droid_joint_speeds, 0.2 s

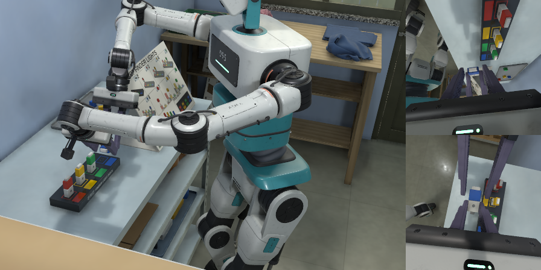R joints 100 35 -105 108 -93 57 21, 480 -46 172, 23 32 -92, 81 -58 0, 29. L joints 81 13 -81 52 -60 88 -88, 504 -13 180, -38 -53 -76, 82 -58 0, 50. Torso joints 383. Base. Camera 708 1246 962, -33 -80 -50, -93 35 4

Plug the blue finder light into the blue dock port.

[0.00, 0.00, 0.00, 0.00, 0.00, 0.00, 0.00, 0.86, -0.03, -0.01, -0.01, 0.03, -0.02, -0.04, -0.02, 0.61, 0.000, 0.000, 0.000, 0.00]
